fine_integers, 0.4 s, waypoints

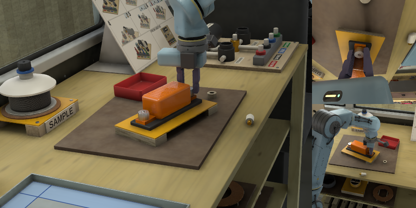R 502 -195 926, 1 0 -100, -99 -10 -1, 23. Camera 97 807 1331, 42 -83 -38, -90 -43 -6
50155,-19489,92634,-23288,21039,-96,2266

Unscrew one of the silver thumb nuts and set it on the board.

49897,-18888,92635,-18393,25449,-102,3780
